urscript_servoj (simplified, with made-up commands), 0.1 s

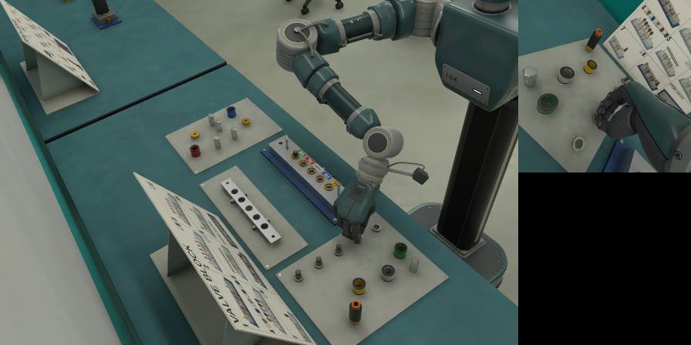R joints 91 19 -109 112 -136 69 -88, 484 89 834, 0 0 -100, 96 27 0, 4, tips 15 37 124, 24 58 125, 6 54 125, -10 40 65, -22 39 59. Torso joints 630. Base. Camera 957 577 1733, -31 -63 -71, -84 54 -11
servoj([1.5878, 0.3306, -1.9050, 1.9608, -2.3670, 1.2074, -1.5304])
rq_move(245)
set_thumb([0.015, 0.037, 0.124])
set_index([0.024, 0.058, 0.125])
set_middle([0.006, 0.054, 0.125])
set_ring([-0.010, 0.040, 0.065])
set_little([-0.022, 0.039, 0.059])
set_torso([0.630])
set_base([0.000, 0.000, 0.0000])

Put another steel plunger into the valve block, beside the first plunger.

servoj([1.5943, 0.3304, -1.9001, 1.9611, -2.3574, 1.2091, -1.5350])
rq_move(255)
set_thumb([0.016, 0.045, 0.122])
set_index([0.024, 0.056, 0.125])
set_middle([0.006, 0.052, 0.125])
set_ring([-0.010, 0.040, 0.062])
set_little([-0.021, 0.040, 0.056])
